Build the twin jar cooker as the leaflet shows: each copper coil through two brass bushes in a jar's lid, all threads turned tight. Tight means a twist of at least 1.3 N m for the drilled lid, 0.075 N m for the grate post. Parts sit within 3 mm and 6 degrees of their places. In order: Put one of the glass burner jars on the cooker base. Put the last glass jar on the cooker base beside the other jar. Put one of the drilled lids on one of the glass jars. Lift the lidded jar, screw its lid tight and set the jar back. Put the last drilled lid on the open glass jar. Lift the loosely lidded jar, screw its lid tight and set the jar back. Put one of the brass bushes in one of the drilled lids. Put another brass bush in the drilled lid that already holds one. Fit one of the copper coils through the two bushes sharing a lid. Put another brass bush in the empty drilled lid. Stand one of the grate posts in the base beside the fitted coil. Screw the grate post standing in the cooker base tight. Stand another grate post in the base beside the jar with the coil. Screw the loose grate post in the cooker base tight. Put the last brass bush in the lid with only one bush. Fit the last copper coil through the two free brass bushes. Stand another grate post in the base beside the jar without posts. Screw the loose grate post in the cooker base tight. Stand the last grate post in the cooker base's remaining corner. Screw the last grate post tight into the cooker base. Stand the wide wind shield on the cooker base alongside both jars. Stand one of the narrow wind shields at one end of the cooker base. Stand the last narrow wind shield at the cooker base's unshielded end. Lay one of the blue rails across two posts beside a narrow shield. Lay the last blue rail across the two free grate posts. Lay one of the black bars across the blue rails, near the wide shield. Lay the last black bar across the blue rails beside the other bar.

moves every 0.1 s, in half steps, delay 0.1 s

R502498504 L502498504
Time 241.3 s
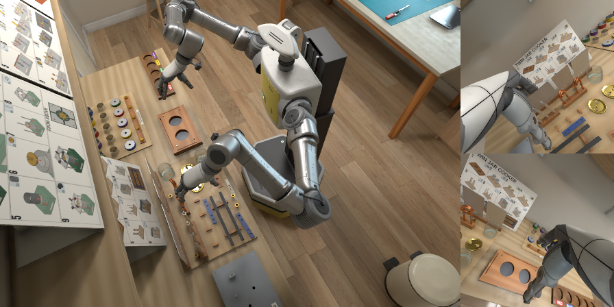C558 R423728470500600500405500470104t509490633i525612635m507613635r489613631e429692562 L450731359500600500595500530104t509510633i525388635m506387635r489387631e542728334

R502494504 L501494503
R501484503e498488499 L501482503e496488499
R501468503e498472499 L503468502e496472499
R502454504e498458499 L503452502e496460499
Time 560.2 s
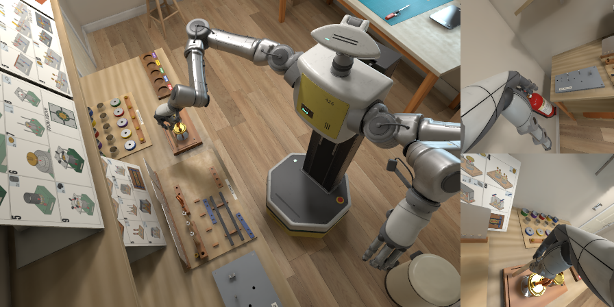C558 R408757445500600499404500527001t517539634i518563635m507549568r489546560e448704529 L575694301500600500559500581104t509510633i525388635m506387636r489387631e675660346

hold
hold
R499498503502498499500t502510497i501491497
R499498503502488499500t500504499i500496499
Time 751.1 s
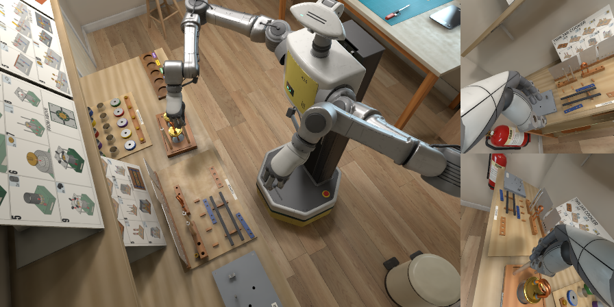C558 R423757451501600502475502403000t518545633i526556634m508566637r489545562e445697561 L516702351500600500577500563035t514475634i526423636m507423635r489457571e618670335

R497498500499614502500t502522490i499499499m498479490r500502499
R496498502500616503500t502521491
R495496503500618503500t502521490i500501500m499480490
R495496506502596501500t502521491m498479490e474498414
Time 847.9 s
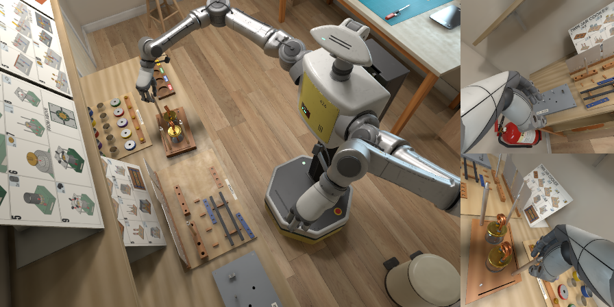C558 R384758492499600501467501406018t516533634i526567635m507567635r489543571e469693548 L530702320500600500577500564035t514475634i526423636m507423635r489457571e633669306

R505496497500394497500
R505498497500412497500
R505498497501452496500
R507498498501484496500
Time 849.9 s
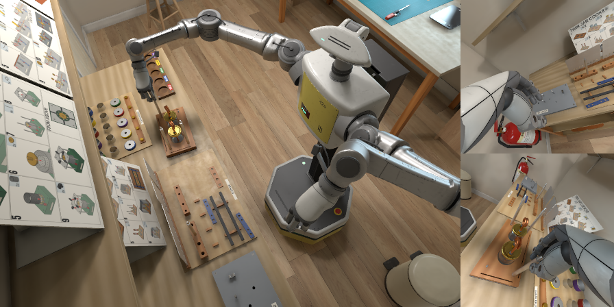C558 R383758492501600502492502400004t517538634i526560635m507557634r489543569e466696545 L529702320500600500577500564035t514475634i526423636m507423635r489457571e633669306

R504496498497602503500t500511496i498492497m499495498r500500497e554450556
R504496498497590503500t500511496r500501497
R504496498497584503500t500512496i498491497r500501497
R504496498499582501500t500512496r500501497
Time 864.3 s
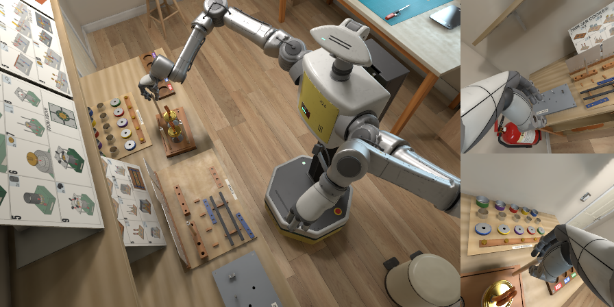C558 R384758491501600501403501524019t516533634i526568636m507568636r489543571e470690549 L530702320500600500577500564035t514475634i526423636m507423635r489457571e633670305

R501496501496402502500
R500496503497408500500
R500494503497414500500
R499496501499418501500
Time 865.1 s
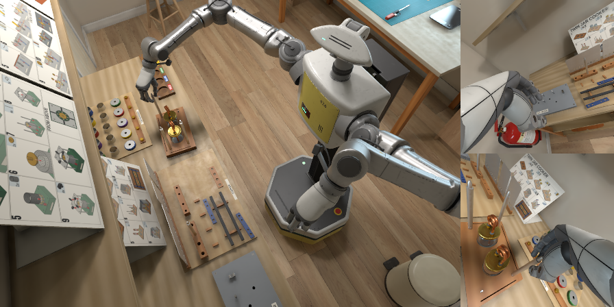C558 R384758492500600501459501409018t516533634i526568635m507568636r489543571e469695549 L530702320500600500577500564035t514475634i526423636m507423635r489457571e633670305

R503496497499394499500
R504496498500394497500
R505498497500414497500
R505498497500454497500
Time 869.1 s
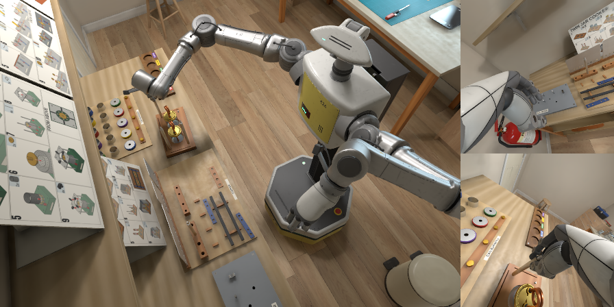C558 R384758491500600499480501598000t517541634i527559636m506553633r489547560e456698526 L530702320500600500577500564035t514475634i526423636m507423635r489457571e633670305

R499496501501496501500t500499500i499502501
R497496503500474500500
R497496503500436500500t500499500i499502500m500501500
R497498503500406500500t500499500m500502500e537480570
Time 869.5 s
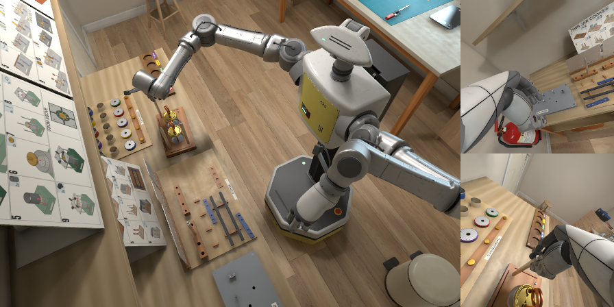C558 R384758491500600500468501595001t517540634i527561637m506552633r489547560e458697531 L530702320500600500577500564035t514475634i526423636m507423635r489457571e632670305

R499496501500396500500t500499500i499501499m500503500 Le497500497
R499496501499394501500t499495500i499505500m500509502r500500501
R500496500499394501500t499492500i500508499m501517503r500498505
R499496499499392501500t499495500i500506499m501519503r500499505
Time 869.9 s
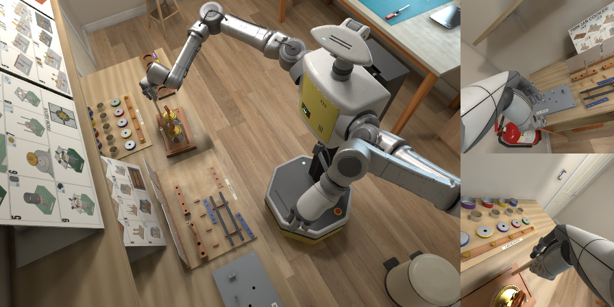C558 R384758492501600501419501558005t516538634i526564636m505553632r489547560e465694543 L530702320500600500577500564035t514475634i526423636m507423635r489457571e633670305

R500496500497392500500t500499500i500501499m502515502r500499506
R503496503497396500500i500499500m501502501r500499505
R503494505499400501500m500496500r500498505
R502494504497404503500
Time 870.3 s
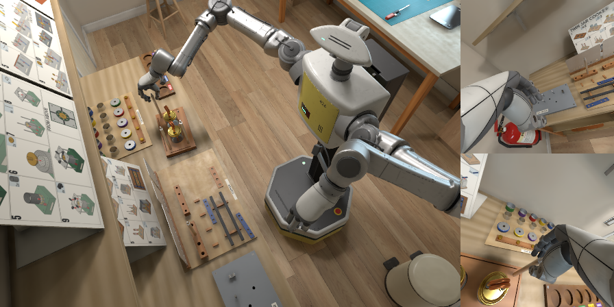C558 R384758491501600501402502478021t516533634i526568635m507572635r489545569e475692555 L530702320500600500577500564035t514475634i526423636m507423635r489457571e633669305

R499496504497410500500r500499502
R499496501497412500500
R499496499500408500500
R501494499499402501500
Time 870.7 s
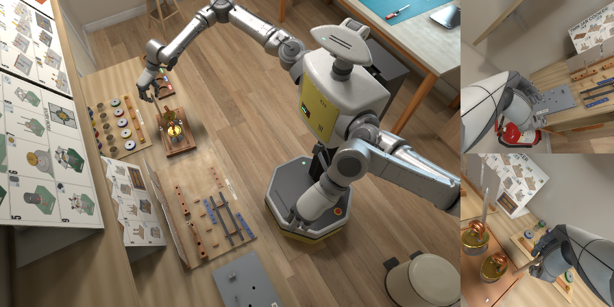C558 R384758492501600501429501430018t516534634i526568635m507568635r489543571e475692554 L530702320500600500577500564035t514475634i526423636m507423635r489457571e633670305

R503496497499396499500
R503496500499394499500
R503498497499394499500
R503498497500396497500
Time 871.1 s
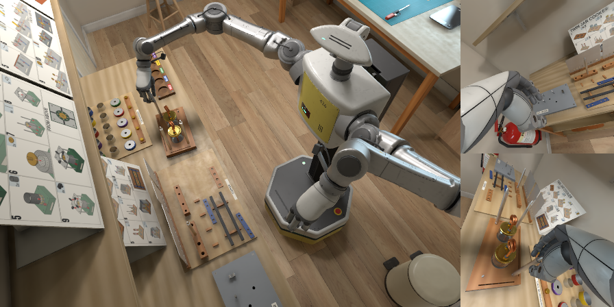C558 R384758492499600500501500400018t516534634i526568635m507568635r489543571e462702539 L529702320500600500577500564035t514475634i526423636m507423635r489457571e633669305

R505498497500428497500
R507498498503466497500
hold
hold
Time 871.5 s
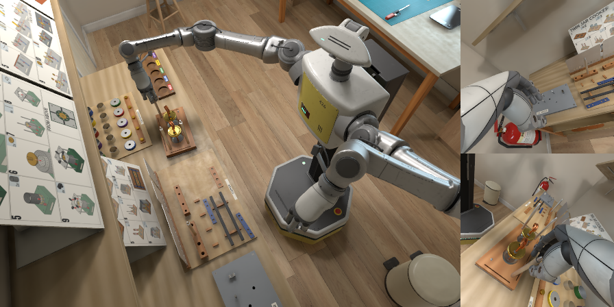C558 R384758492500600500541500409018t516534634i526568635m507568635r489543571e455704526 L529702320500600500577500564035t514475634i526423636m507423635r489457571e633669306

hold
R501498499500500500500
hold
R501496499
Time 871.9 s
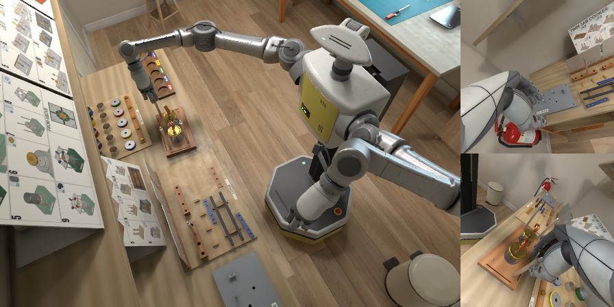C558 R384758492500600500542500409018t516534634i526568635m507568635r489543571e455704525 L530702320500600500577500564035t514475634i526423636m507423635r489457571e633669306

hold
hold
hold
hold
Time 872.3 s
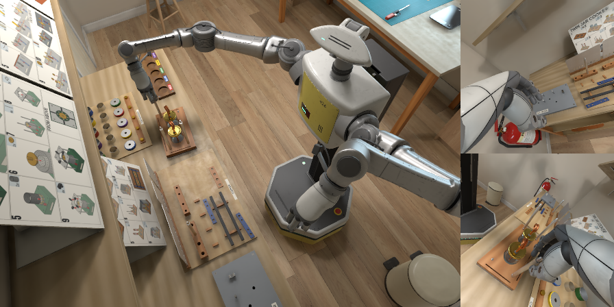C558 R384758492500600500542500409018t516534634i526568635m507568635r489543571e455704525 L530702320500600500577500564035t514475634i526423636m507423635r489457571e633669306

Rt500501500i500498500m500498500
R503498500t500503500i500496500m500496500
R503498500i500496500
Rt500503500i500496500m500496500
R503498500t500503500i500496500m500496500
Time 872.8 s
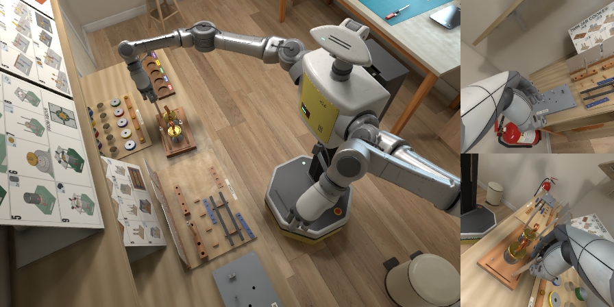C558 R383758492500600500542500409011t516536634i526564635m507564635r489543571e455704525 L529702320500600500577500564035t514475634i526423636m507423635r489457571e633669306

Rt501503500i500495500m500496500
Rt500498500i499495500m500496500
Ri499495500m500496500
Ri499500500m500496500
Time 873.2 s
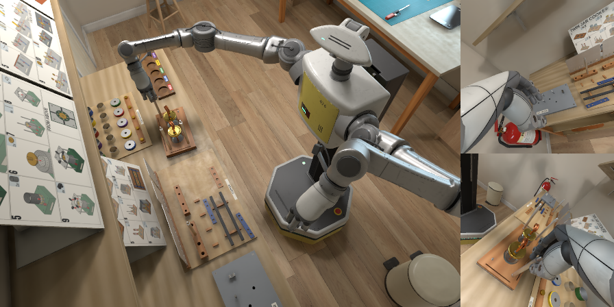C558 R383758492500600500542500409008t516536634i526560636m507559635r489543571e455704524 L530702320500600500577500564035t514475634i526423636m507423635r489457571e633669306

Rt500504500i499498499m500500499
Rt501512497i499494498m500497498r500500498
Rt501516495i499492497m499495497r500500497
Rt501516494i498490496m499493496r500500497
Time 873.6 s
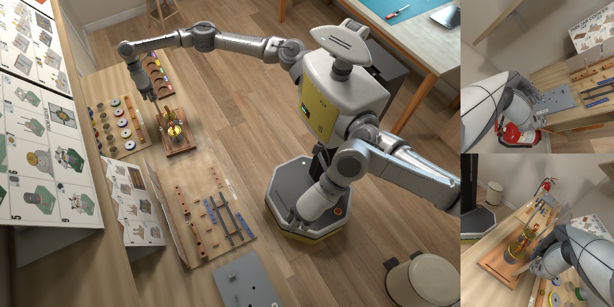C558 R383758492500600500542500409004t516538634i526559636m507557634r489543569e455704524 L529702320500600500577500564035t514475634i526423636m507423635r489457571e633669305

Rt501515495m499494497r500500497
Rt501515495i497489496r500500497
Rt501515495m500497499r500500497
Rt501515495r500501497
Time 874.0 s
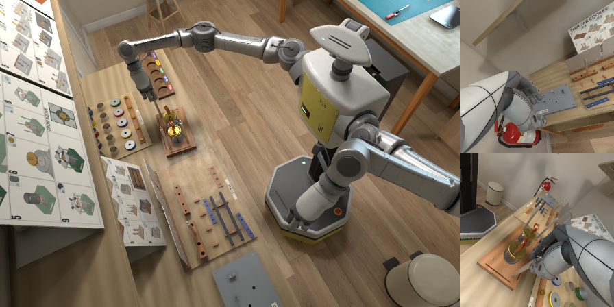C558 R383758492500600500542500409002t517538634i526559636m506555633r489543565e455704524 L529702320500600500577500564035t514475634i526423636m507423635r489457571e633669306

Rt501515495r500501497
Rt501515495r500501497
Rt501516495m500498499
Rt501516495r500501498
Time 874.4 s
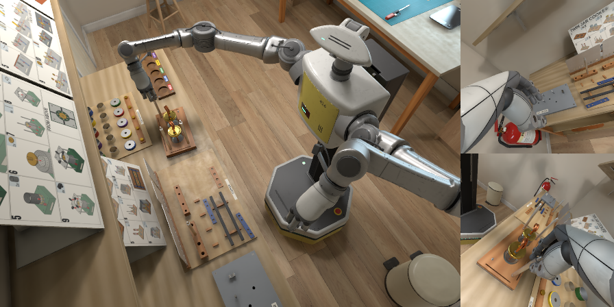C558 R383758492500600500542500409002t517539634i526559636m506555633r489545561e455704524 L529702320500600500577500564035t514475634i526423636m507423635r489457571e633669306

Rt500515495
Rt500515494r500502499
Rt500515494
Rt500515495
R506498500t500515495i497488495
R507498501t500515495m500498500
Rt500516495
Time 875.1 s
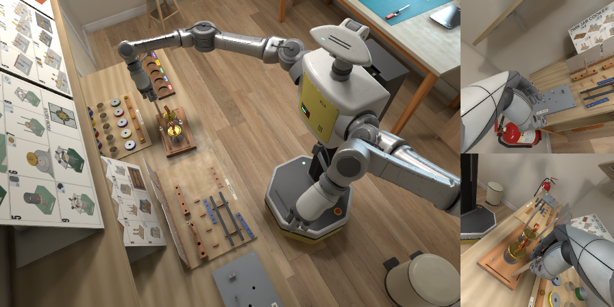C558 R383758492500600500542500409002t517538634i526558636m506555633r489547560e455704525 L529702320500600500577500564035t514475634i526423636m507423635r489457571e633669306

Rt500518493i497488495m500498499
Rt501521492i497487494m500497498
R504498501500502500500t501523491i497486494m500496498
R504498501500520500500t501523491
R504498501500542500500t500523491
R506498502500554500500t500522491i496486494e535484569
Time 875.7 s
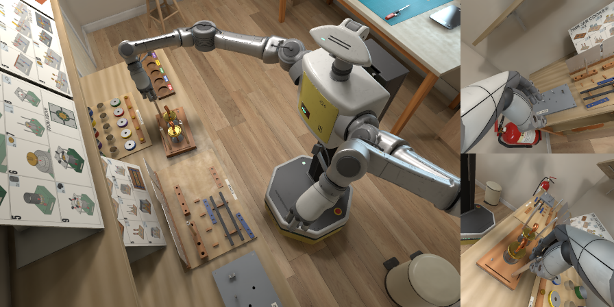C558 R383758492500600500533500406001t517539634i527558635m506555634r489547560e457704531 L529702320500600500577500564035t514475634i526423636m507423635r489457571e633669306

R507496501499558501500t500522491
R507496501499560501500t500522491
R506498500499560501500t500522491
R506496500499560501500t500522491
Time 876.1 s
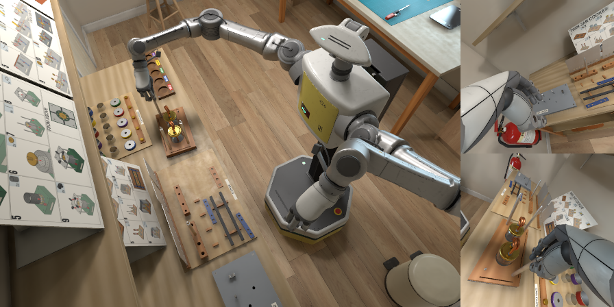C558 R383758492500600501493501400001t517539633i527558635m506555634r489547560e465699544 L529702320500600500577500564035t514475634i526423636m507423635r489457571e633669306

R506496500499558501500t500522491i495485493
R506498500497540500500t500522491
R506498500500518500500t500522491m500496498
R504498498500506500500t500521492
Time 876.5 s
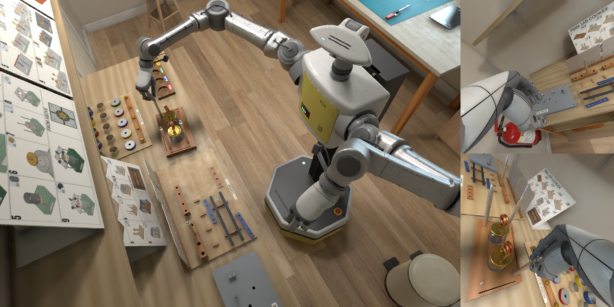C558 R383758492500600500461500408001t517539633i525559636m506555634r489547560e470697550 L530702320500600500577500564035t514475634i526423636m507423635r489457571e633670305

Rt500521492i497483493m500497499
Rt499522492
Rt499522492
R506498500500524500500t499521492
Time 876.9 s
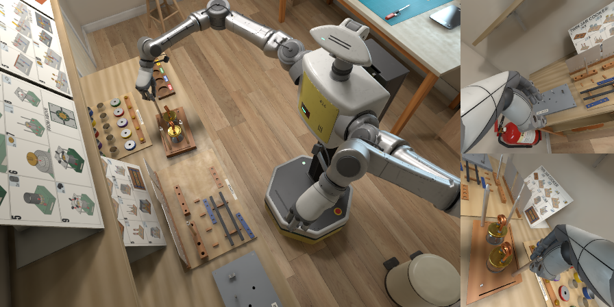C558 R383758492500600500460500409001t517539634i524559636m506554634r489547560e471696551 L529702320500600500577500564035t514475634i526423636m507423635r489457571e633670305

R504498501500556500500t499521491
R504498501501574501500t499521491
R506498500501578501500t499521491e522474517
R504498498499578501500t498521492
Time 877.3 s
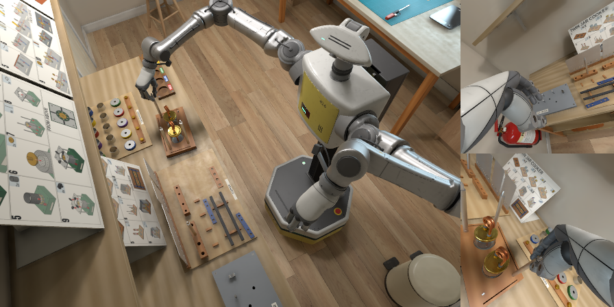C558 R384758492501600501433501425001t517540633i524560636m506555634r489547560e474693554 L530702320500600500577500564035t514475634i526423636m507423635r489457571e633670305

R504498498499578501500t498521492
R503498497500554503500t498520492
R503498497500526503500t498521492i498484493
Rt498521492
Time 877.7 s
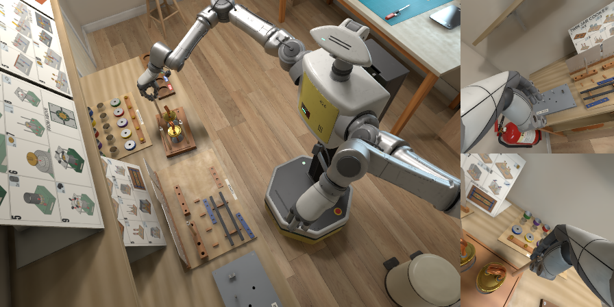C558 R384758492500600500406500467002t517540634i525559636m506556635r489547560e476692556 L530702320500600500577500564035t514475634i526423636m507423635r489457571e632670305

Rt498521492i496484493
R503498497500502500500t497520492m500495498
R503498497500524500500t497519492m500496498
R503498500500554500500t497519492i497485493
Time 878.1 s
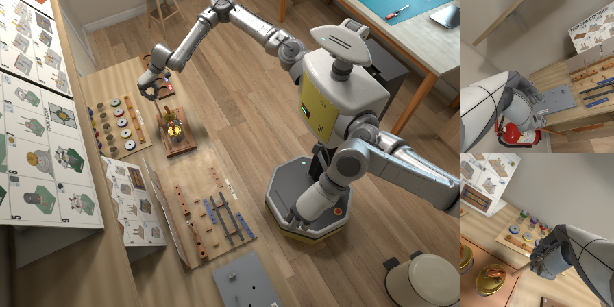C558 R384758492500600500404500470001t517540634i525559636m506556635r489547560e476692556 L530702320500600500577500564035t514475634i526423636m507423635r489457571e632670305

R503498500500574500500t497521492
R503498500500580500500t497520492m501494497
R501498499500580500500t497520492i497485493e461512457
R503498500500578500500t497520492i497486494m500493497
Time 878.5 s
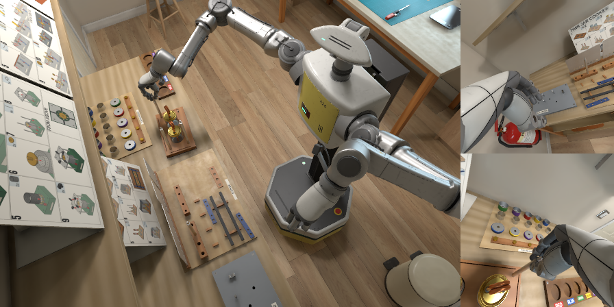C558 R384758492500600500402500520002t517540633i526557635m507559635r489547560e471694550 L530702320500600500577500564035t514475634i526423636m507423635r489457571e633670305

R503498500503556500500t497520492
Rt497520492m499489495
Rt496515495i496491497m499490496
Rt495514495i497493497
